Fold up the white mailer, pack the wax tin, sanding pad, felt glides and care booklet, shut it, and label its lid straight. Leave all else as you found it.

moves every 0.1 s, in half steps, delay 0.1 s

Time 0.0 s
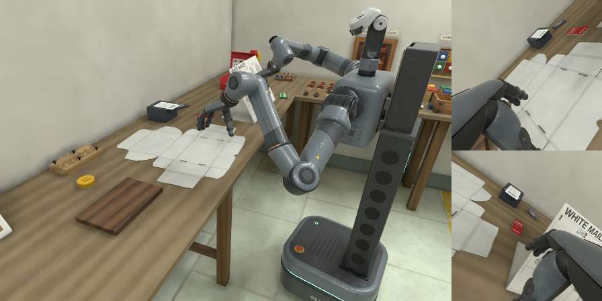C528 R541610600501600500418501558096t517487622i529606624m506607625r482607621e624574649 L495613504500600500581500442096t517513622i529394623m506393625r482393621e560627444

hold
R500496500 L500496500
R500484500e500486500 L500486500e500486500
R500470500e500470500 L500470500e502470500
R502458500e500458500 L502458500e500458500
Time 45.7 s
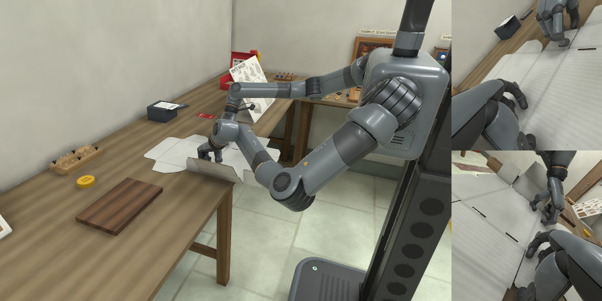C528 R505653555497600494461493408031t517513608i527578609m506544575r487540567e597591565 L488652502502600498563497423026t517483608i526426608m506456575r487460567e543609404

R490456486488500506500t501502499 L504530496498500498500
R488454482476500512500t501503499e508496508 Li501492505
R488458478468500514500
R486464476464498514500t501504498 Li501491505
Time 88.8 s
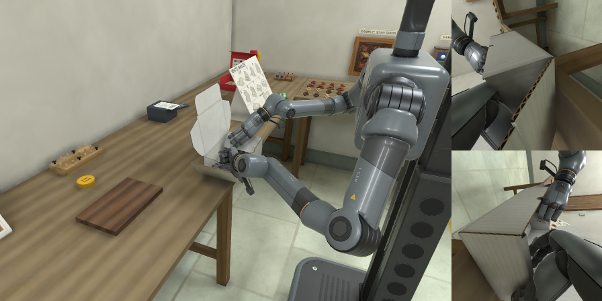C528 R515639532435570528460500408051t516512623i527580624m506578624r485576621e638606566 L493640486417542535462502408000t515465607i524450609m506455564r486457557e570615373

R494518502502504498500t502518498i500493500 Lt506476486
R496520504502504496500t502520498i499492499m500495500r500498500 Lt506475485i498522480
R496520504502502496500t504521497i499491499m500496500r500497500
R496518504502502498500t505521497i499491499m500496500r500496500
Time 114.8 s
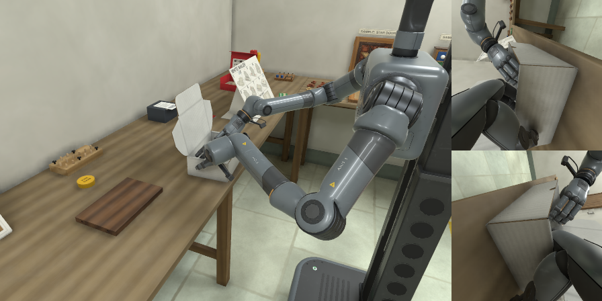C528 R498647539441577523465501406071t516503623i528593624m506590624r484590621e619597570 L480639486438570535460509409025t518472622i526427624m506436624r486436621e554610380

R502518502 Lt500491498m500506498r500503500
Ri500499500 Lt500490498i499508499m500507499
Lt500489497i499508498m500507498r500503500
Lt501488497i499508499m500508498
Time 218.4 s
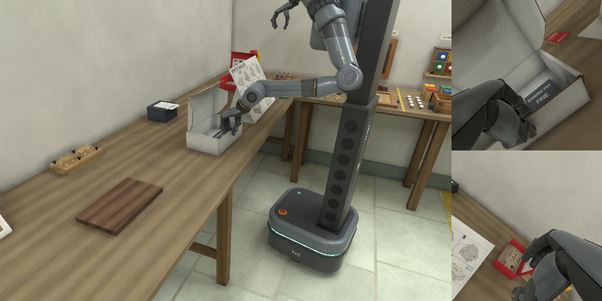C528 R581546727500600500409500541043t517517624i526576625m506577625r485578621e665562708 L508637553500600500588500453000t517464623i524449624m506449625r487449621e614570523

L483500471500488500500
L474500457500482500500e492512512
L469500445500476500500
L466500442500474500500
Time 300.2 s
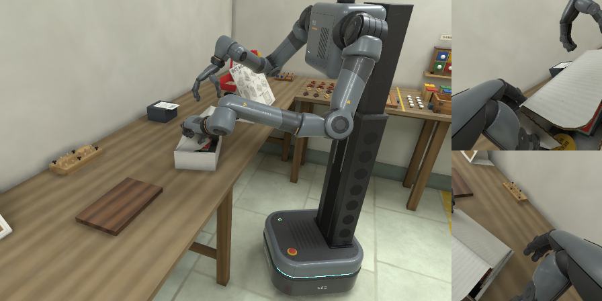C528 R483601565519598488402519499075t517501623i528593625m506593625r483592621e557583633 L473619502482588544575541449038t517479623i526423625m506426624r487460563e587591468

R499478452513508475500 Lt501501500
R496484436510506482500 Lm500499500
R493494421508504490500
R491502408 Lr500500501
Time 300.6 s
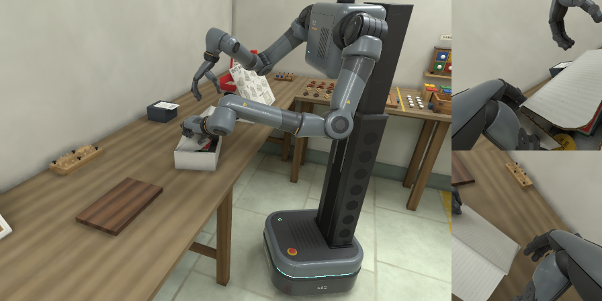C528 R484596555536593495407536507075t517501623i528593625m506593625r483592621e544578619 L473619502482588544575541449039t517480623i526423625m506426624r487460564e587591468

R491506399e471476432
R492506402e473470442 Lt501499501
R495504438e481478467 Lm500501500r500500499
hold
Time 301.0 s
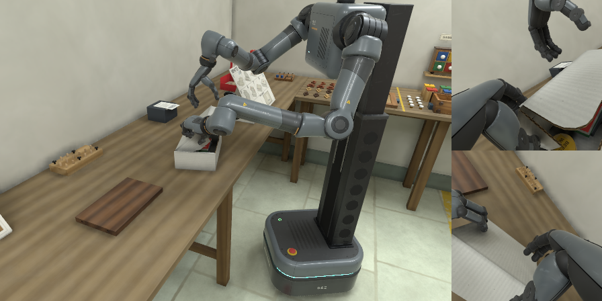C528 R482597537537593497408537509075t517501623i528593625m506593625r483592621e537572604 L473619502482588544575541449040t517481623i526423625m506425624r487460565e587591468

Lt501499500
R500500504499502502500
hold
hold
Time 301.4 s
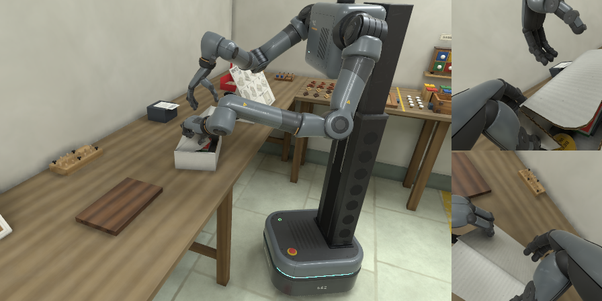C528 R482597532536593497407536509075t517501623i528593625m506593625r483592621e537571603 L473619502482588544575541449040t517481624i526423625m506426624r487460564e587592468

R510532490499498502500 Li500502500m500499500
R519560483500496504500 Lr500500501
R515562485501498507500
R507548492502498513500
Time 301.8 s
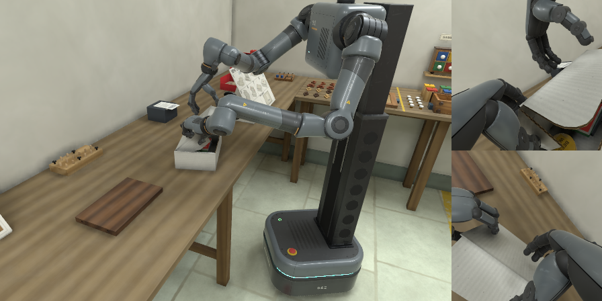C528 R484604530535594497407535508075t517501623i528593625m506593625r483592621e539574603 L473620502482588544575541449040t517481624i526423625m506426624r487460564e587592468

R499538497503500520500
R490532501501500523500 L500500496
R483530502499500518500 L495492468t501499500
R477528504500500509500 L490480435
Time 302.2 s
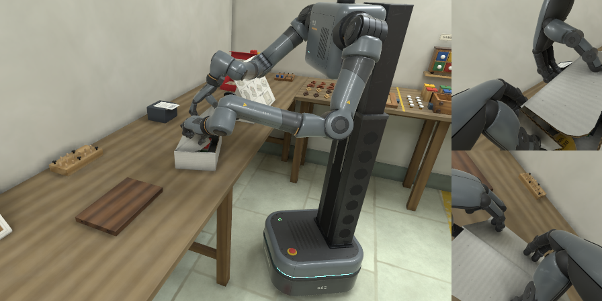C528 R484612529524597499403524508076t517500623i528593625m506593625r483592621e542577605 L473620502483588544575541449040t517481624i526423625m506426624r487460565e587592467

R471526503501500498500t500502501 L488468423
R469524503499500493500t500503501 L490460422t499501500r500500502
R479516505499500493500t500505501 L495456426
R493510505t500508501 L495458434
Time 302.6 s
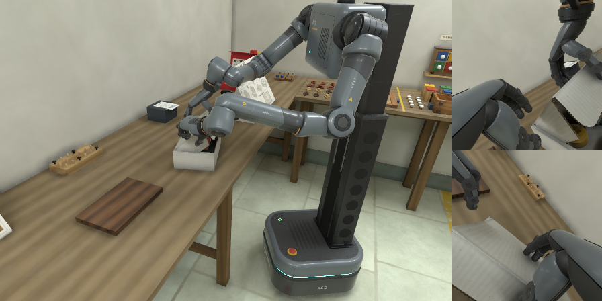C528 R478618529521598498402521508081t517496623i528593625m506593624r483592621e541577604 L472613486482588544575541449039t517480624i526425625m506425624r487460565e585587461

R498508504t500510501i500496500m500498500r500496500 L496472461t500501500
Rt500517502i499492501m500496501r500494500 L498492487
Rt500523501i499489500m500494500
Rt500518501i499492500
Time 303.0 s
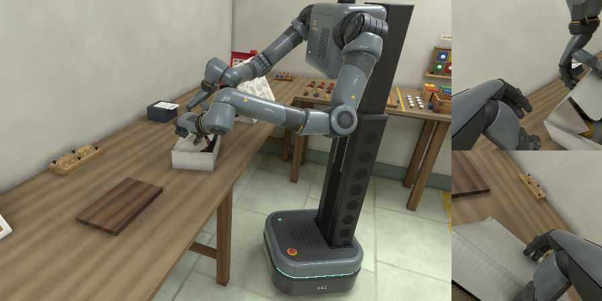C528 R477618529521598498403521507078t517497623i528591625m506593624r484589621e541576604 L472607477482588544575541449040t517481624i526425625m506425624r487460567e583584457

Rt500513500r500498500
Rt500506500i500496500m500497500
R501508503499502497500t500502500i500498500m500498500
R499516502502504505500t500500501
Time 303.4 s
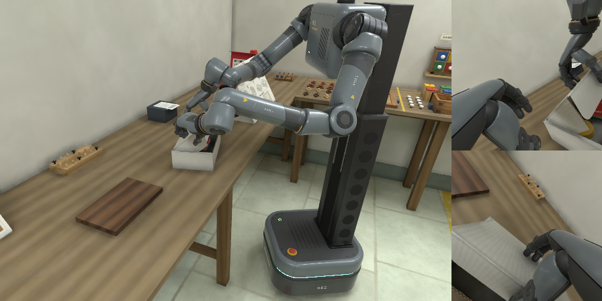C528 R477618529521598498402521507069t517505624i528590624m506592624r484586621e541576604 L472607477482588544575541448040t517481624i526425625m506425624r487460567e583584457

R499524502503506515500t500500501i500499501m500499501
R504528502503506520500t500502500
R508528502504502523500t501504500
R511530501504500525500t501508500i500498500m500498500e515512518
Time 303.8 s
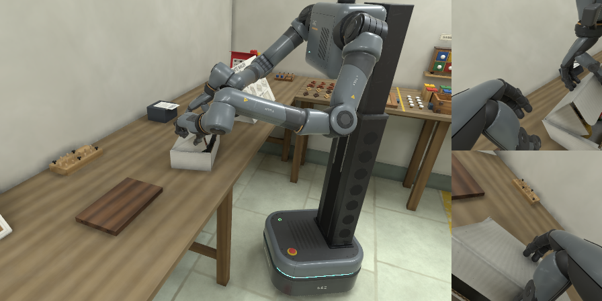C528 R477621529509600499401509511076t516498624i527589625m506592624r484586621e543578605 L472607477482588544575541448040t517481624i526425625m506425624r487460567e583584457

R510530503504502523500t501513501i500496500m500497500e514510517
R505522503502502513500
R501514503501500503500t501509501i500498500m500498500
Rt501505501i500499500m500498500
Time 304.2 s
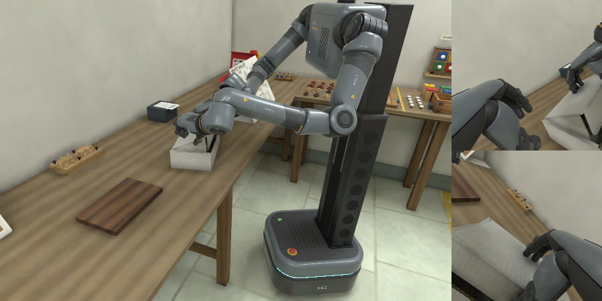C528 R479625528493600501401493511074t516500623i527589625m506592624r484586621e546581608 L472607477482588544575541448040t517481624i526425625m506425624r487460567e583584457

Rt501504500m500499500
Rt500503500i500500501
R498510504499502497500t500500501i500504501m500503501r500505501
R501512503500504496500t500493500i501508501m500510501r499511501
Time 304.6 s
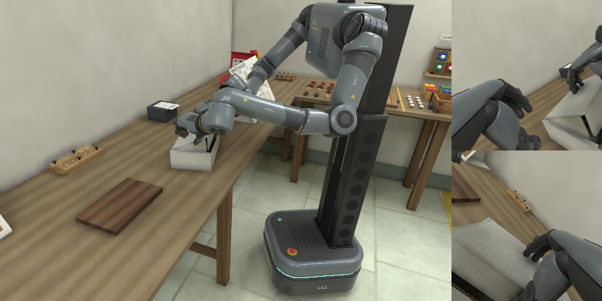C528 R479625528492600501401492510075t516500623i527589625m506592624r484586621e546581608 L472607477482588544575541448040t517481624i526425625m506425624r487460567e583584457

R501512503500502487500t501490499i501515498m500512500r498520500
R501508503498502478500t501492498i501511498m500512499
R504506500498502478500i501510497m500509499r499510499
R507508499498500483500i501507498m500506500
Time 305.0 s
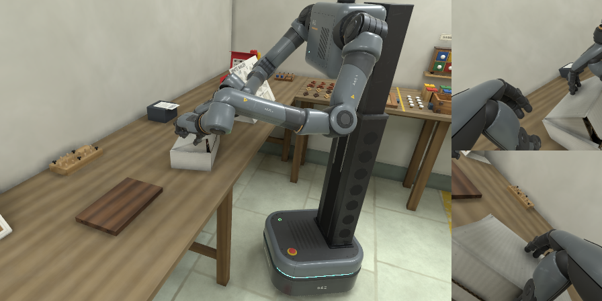C528 R480626529497600500401497511095t517490623i529601625m506603625r483601622e546581607 L472607477482588544575541448040t517481624i526425625m506425624r487460567e583584457

R506514501499500486500t500499500
R508520502500500488500m500500501
R508522502i500499501m500497502
R508524502i500497501m500496502
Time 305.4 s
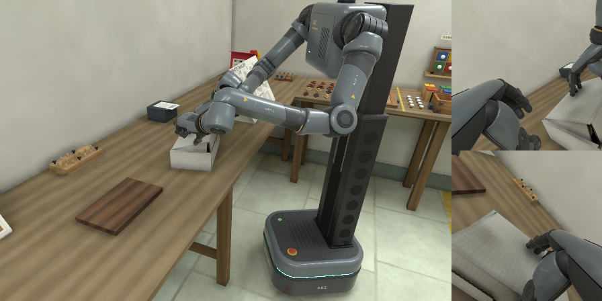C528 R482627528506600499401506512096t517486622i529610622m506613623r482607621e546581606 L472607477482588544575541448040t517481624i526425625m506425624r487460567e583584457

R506520501i500496501m500494502
R508518502m500492502
R506518501m500491502
Rm500489502
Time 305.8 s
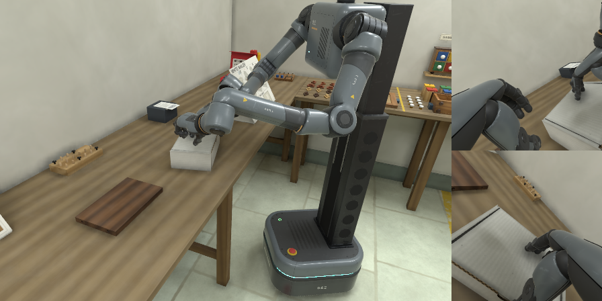C528 R483629528506600499401506512096t517487622i529603625m506614623r482607621e547582606 L472607477482588544575541448040t517481624i526425625m506425624r487460567e583584457

R504516502m500487503
Rm500486503
Rm500485503
Ri501505498m500484503
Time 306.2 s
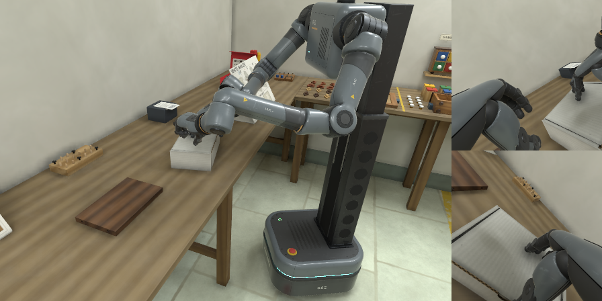C528 R483630528505600499401505512096t517487622i529602625m506614623r482607621e547582606 L472607477482588544575541448040t517481624i526425625m506425624r487460567e583584457

R506510501t500503501i500500499m500485503r500497500 Lt500497500i500504500m500502500
R505488503t500508502i499494500m500484502r501492500 Lt500495499i500503499
R505466503t500511502i499490500m500484501r501489500 L498500499t501482496i499509498m500508498r500500498
R499468502t500512501i499491499m500489500r501489500 Lt500497500i500502500m500503500r500501500e505480471
Rt500512500i499492499m500488500r501489500 L500498500t501488497i499507499m500506498r500500499e511458442
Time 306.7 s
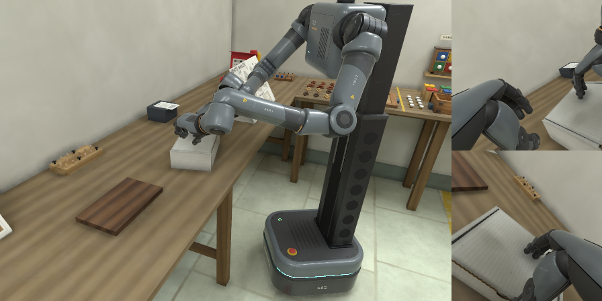C528 R484626528507600499401507512086t517494624i528595626m506598625r483599621e547582607 L471607477483588544575541449030t517475623i526429624m506428624r487460567e583584457

Rt500510500i499490500m500488500r501489500 Lt500507502i500498501m500499501r500500501e509448434
R500498500t500511500i499488500m500488500r501489500 Le505444441
Rt500511500i499488500m500488500r501489500 Lt499508502e499440447
Rt500510500i499489500m500488500r501488500 Le496436452
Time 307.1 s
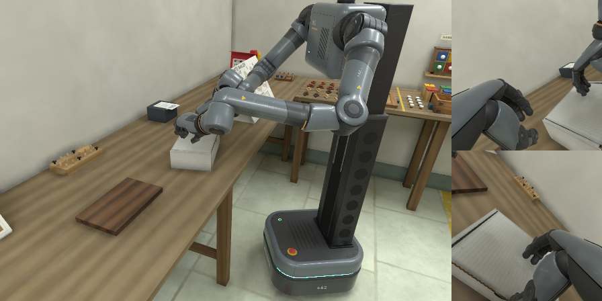C528 R484625528508600499401509512063t517506624i527585625m506585625r484587621e547582607 L471607477483588544575541448023t517471622i525433624m506432623r487460566e585574444

Rt500509500i499488500m500488500r501488500 Le493436459
Rt500509500i499488500m500488500r501488500 Le489438466
Rt500510500i499494500m500494500r501488500 Le485440474
Rt500511500i500495500m500494500r501494500 Le484442480
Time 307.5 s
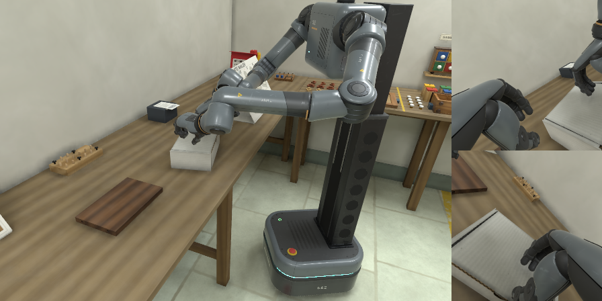C528 R483625528509600499401509512033t517519624i525568625m506569625r485571621e546581607 L471607478483588544575541449030t517477624i526430625m506430624r487460567e583560435

Rt500504499i500496499m500498499r500496500 L498498499e481444485
Rt501516496i499488497m500492498 Le481448489
Rt500503500i500499500m500499500 L501500498e481450492
Rt501511497i500495498m500497499 Le480454496
